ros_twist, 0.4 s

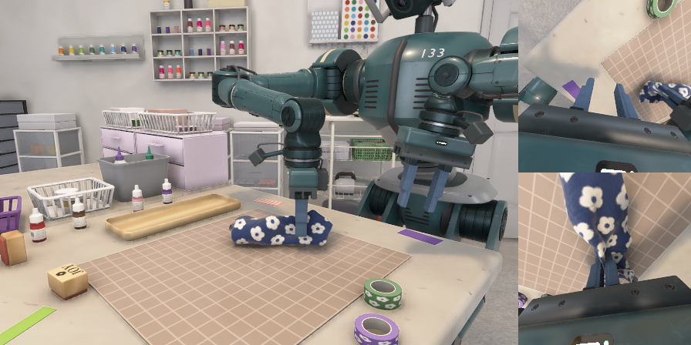R 414 -33 34, 0 0 -100, -74 -68 0, 4. L 301 128 97, 12 -14 -98, 67 -72 19, 36. Base. Camera 889 360 271, -67 -71 -21, -73 68 -1

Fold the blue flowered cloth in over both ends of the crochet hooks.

right_twist: {linear: {x: -0.003, y: -0.004, z: 0.003}, angular: {x: 0.00, y: 0.00, z: 0.00}}
right_gripper: {position: 0.016}
left_twist: {linear: {x: 0.000, y: 0.000, z: 0.000}, angular: {x: 0.00, y: 0.00, z: 0.00}}
left_gripper: {position: 0.036}
cmd_vel: {linear: {x: 0.000, y: 0.000}, angular: {z: 0.000}}
